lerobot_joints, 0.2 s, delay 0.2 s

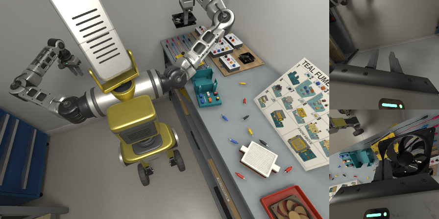R joints 149 62 -125 82 112 -112 116, 398 -424 1181, 0 0 -100, 98 -18 0, 3. L joints 94 51 -86 89 92 -98 10, 489 283 997, 0 0 -100, 46 89 0, 30. Torso joints 396. Base. Camera -416 -64 1640, 55 -10 -83, -33 -94 -10
{"right_j1.pos": 148.7, "right_j2.pos": 62.3, "right_j3.pos": -124.9, "right_j4.pos": 82.0, "right_j5.pos": 112.0, "right_j6.pos": -112.3, "right_j7.pos": 116.1, "right_grip.pos": 3, "left_j1.pos": 94.4, "left_j2.pos": 51.0, "left_j3.pos": -85.8, "left_j4.pos": 88.6, "left_j5.pos": 92.4, "left_j6.pos": -97.8, "left_j7.pos": 10.3, "left_grip.pos": 27, "t1.pos": 396.1, "forward.pos": 0.0, "left.pos": 0.0, "turn_left.pos": 0.0}

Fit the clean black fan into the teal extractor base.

{"right_j1.pos": 148.8, "right_j2.pos": 62.4, "right_j3.pos": -124.8, "right_j4.pos": 82.1, "right_j5.pos": 111.9, "right_j6.pos": -112.2, "right_j7.pos": 116.1, "right_grip.pos": 0, "left_j1.pos": 94.4, "left_j2.pos": 50.8, "left_j3.pos": -85.8, "left_j4.pos": 88.5, "left_j5.pos": 92.3, "left_j6.pos": -97.8, "left_j7.pos": 10.4, "left_grip.pos": 27, "t1.pos": 396.2, "forward.pos": 0.2, "left.pos": 0.0, "turn_left.pos": -5.1}
